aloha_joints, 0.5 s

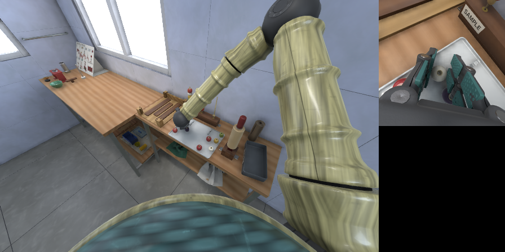R joints 123 11 35 118 49 49 -52, 744 -23 38, 64 -3 -77, -3 -100 1, 30. Torso joints 572. Head -6 46. Camera 131 -8 642, 69 -7 -72, -10 -99 0
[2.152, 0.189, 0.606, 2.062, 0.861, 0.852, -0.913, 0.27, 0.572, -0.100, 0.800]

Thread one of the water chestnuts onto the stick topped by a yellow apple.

[2.296, 0.227, 0.600, 2.077, 1.028, 0.804, -1.022, 0.22, 0.572, -0.100, 0.800]
